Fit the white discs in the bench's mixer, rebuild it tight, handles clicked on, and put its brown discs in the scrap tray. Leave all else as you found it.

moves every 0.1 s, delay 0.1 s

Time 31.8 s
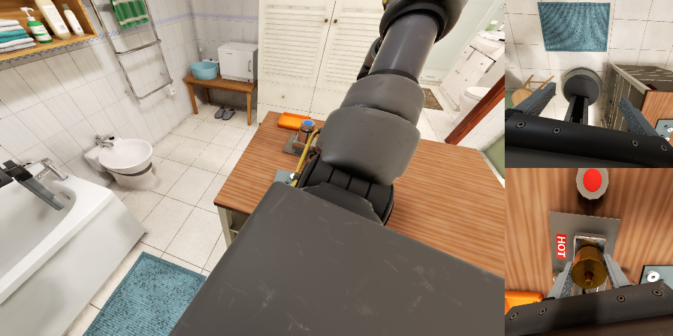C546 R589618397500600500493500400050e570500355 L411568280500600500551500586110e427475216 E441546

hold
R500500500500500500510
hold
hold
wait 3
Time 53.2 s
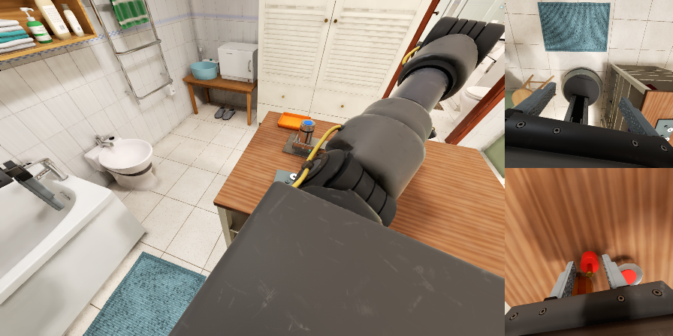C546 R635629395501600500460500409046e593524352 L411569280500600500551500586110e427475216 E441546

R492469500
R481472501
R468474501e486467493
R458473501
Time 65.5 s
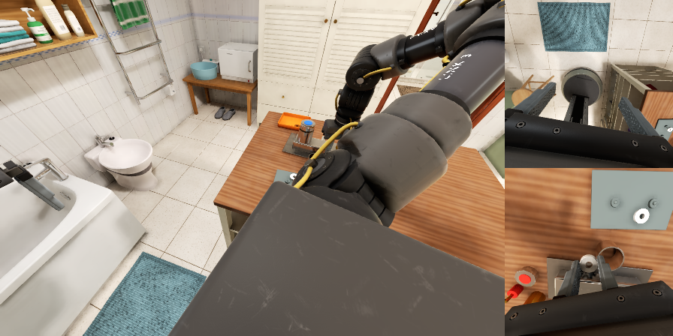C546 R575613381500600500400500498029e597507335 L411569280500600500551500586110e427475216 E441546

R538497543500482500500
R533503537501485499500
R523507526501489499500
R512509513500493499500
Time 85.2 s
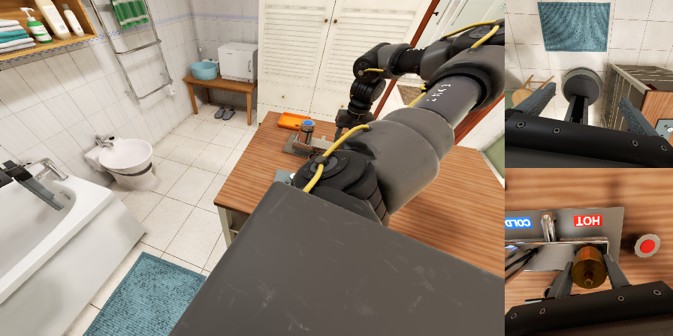C546 R589617397500600500598500479050e602526342 L411568280500600500551500586110e427475216 E441546

hold
hold
hold
R500500500500500500510
hold
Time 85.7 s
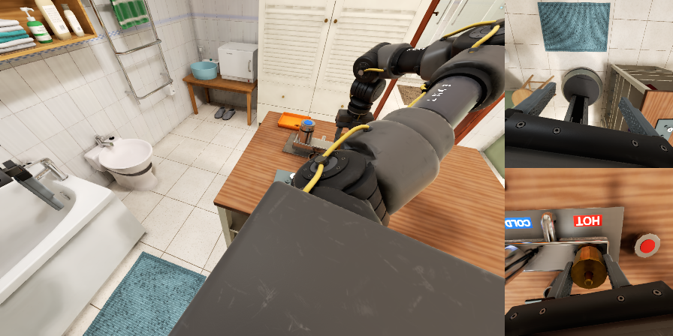C546 R589617397500600500598500479052e602526341 L411568280500600500551500586110e427475216 E441546

hold
hold
R500500500500498500500
R500500499500481500500
R500501499500460500500
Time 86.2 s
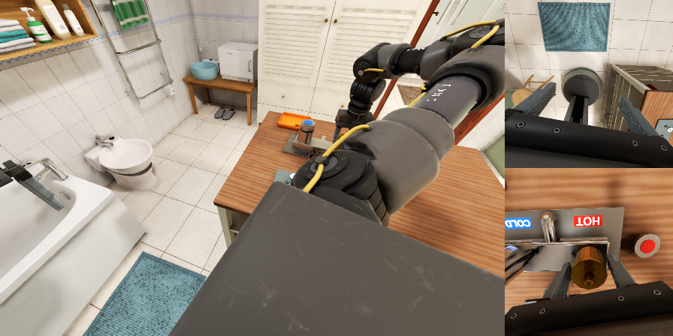C546 R589618397500600500598500481060e602526341 L411568280500600500551500586110e427475216 E441546

R500500499500446500500
R500500500500441500500
R499499500500441500500
R499500500500440500500
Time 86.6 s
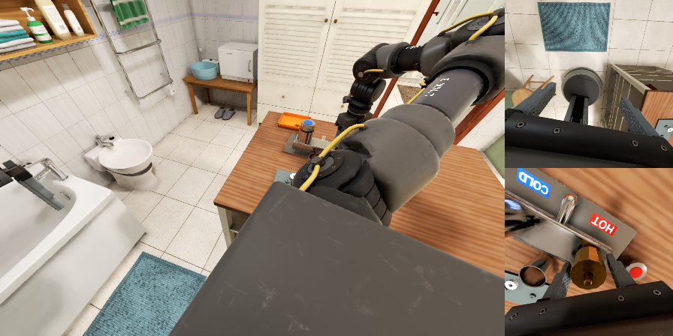C546 R589618397500600500586500551060e600521342 L411568280500600500551500586110e427475216 E441546

R500500500500441500500
R500500499500441500500
R500499499500441500500
R500499500500441500500
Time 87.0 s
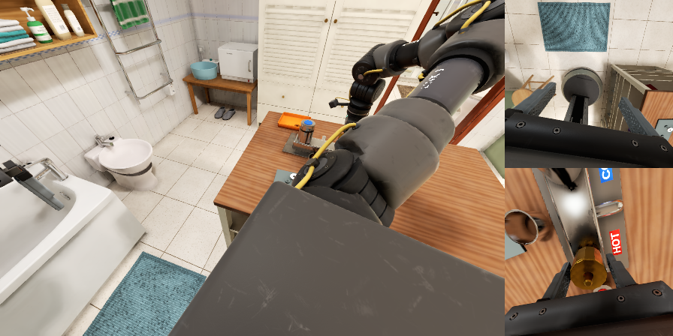C546 R589618397500600500523500597060e596516343 L411568280500600500551500586110e427475216 E441546

R500499500500441500500
R500500500500441500500
R500500500500441501500
R500500500500441501500
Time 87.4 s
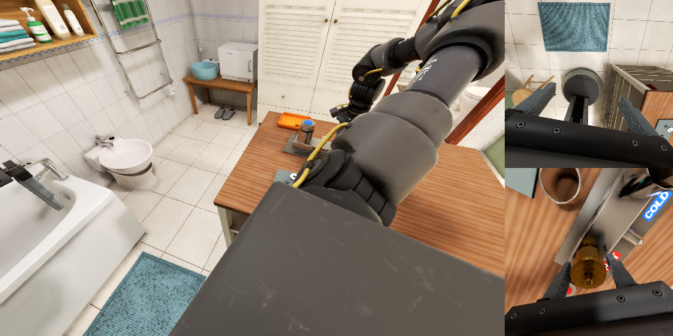C546 R589618397500600500446500584060e591511345 L411568280500600500551500586110e427475216 E441546

R500499500500440500500
R500499499500441500500
R500499499500441500500
R500500499500441500500
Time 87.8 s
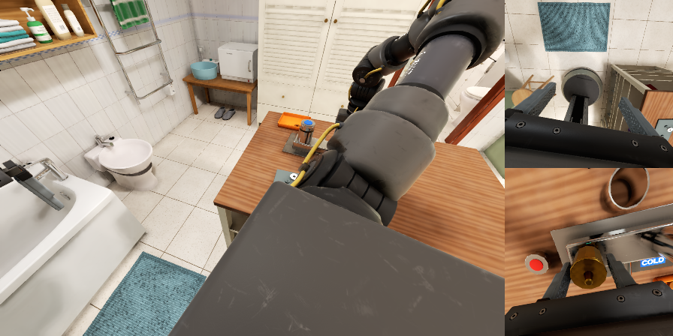C546 R589618397500600500402500519060e586506347 L411568280500600500551500586110e427475216 E441546

R500500500500441500500
R500500500500440501500e489493505
R500499500500441501500
R500499500500441501500
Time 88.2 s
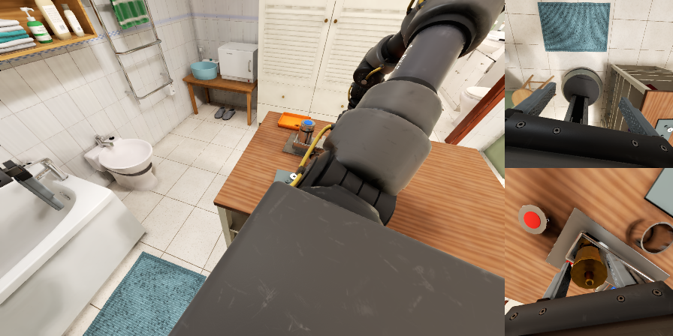C546 R589618397500600500418500443060e581503350 L411569280500600500551500586110e427475216 E441546

R500500499500441500500
R500500500500441500500
R500499500501441500500
R500499500500442501500
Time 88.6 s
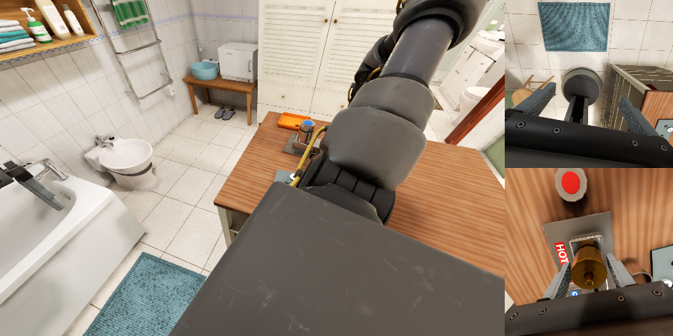C546 R589618397500600500485500401060e574501353 L411569280500600500551500586110e427475216 E441546

R500499499500459500500
R500500500500480500500
hold
hold
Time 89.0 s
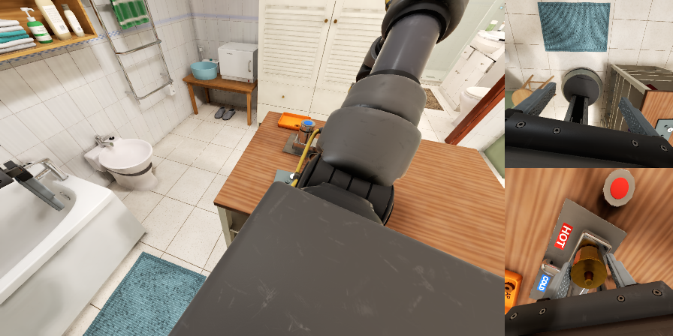C546 R589618397500600500532500405060e571500354 L411569280500600500551500586110e427475216 E441546

hold
R500500499500501500460
R500499499500501500460
R500499499500500500460
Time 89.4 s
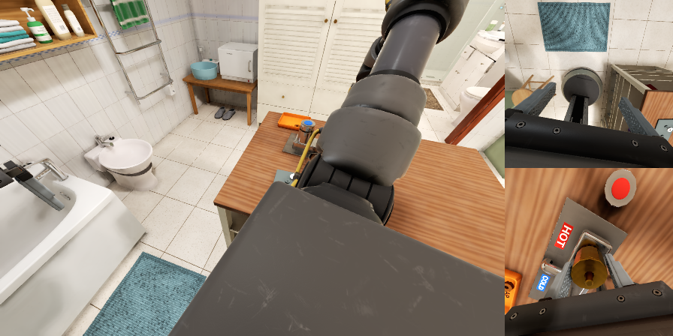C546 R589618397500600500531500405051e571500354 L411569280500600500551500586110e427475216 E441546

R500499500500500500490
R500499500500509500490
R500499500500530500490
R500499500500550500500
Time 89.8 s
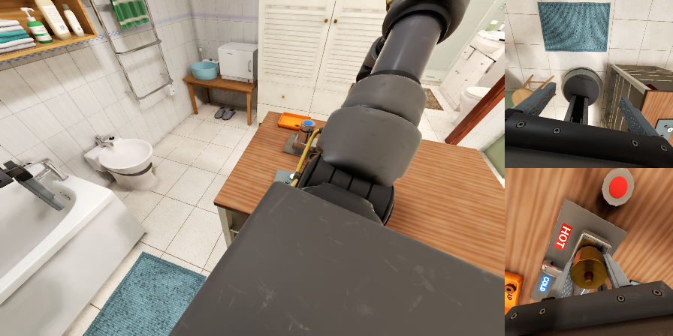C546 R589618397500600500516500401051e573501353 L411569280500600500551500586110e427475216 E441546

R500499500500559500500
R500499500500562500500
R500499500500562500500
R500499500500561500500
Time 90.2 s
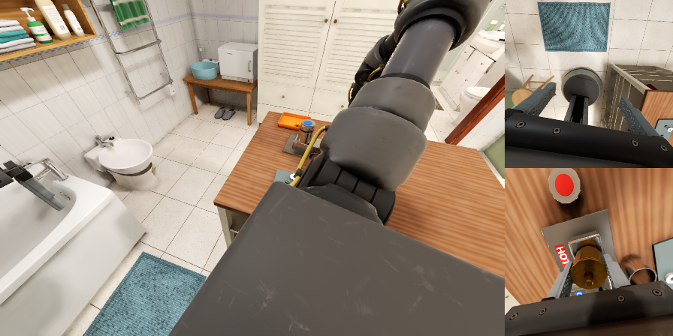C546 R589618397500600500439500421051e579503350 L411569280500600500551500586110e427475216 E441546

R500499500500562500500
R500499500500562500500e518510491
R500499500500562500500
R500499500500561500500
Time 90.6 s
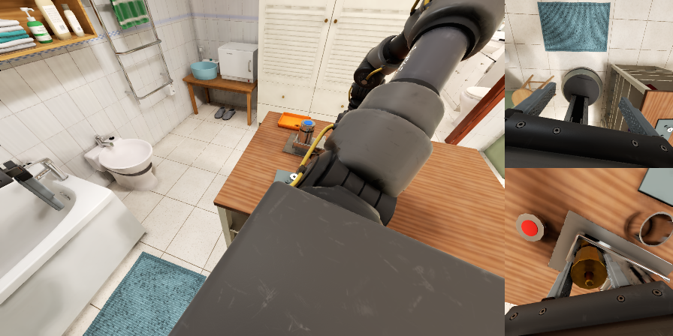C546 R589618397500600500400500503051e586506347 L411568280500600500551500586110e427475216 E441546

R500499500500561500500
R500499500500561500500
R500499500500562500500
R500499500500562500500
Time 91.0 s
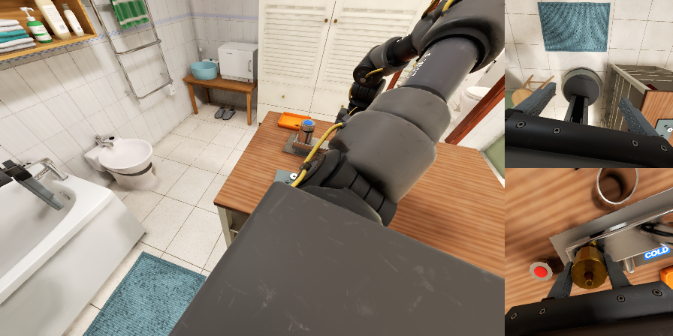C546 R589618397500600500427500568051e591510345 L411568280500600500551500586110e427475216 E441546

R500499500500562500500
R500499500500561500500
R500499500500562500500
R500499500500562500500
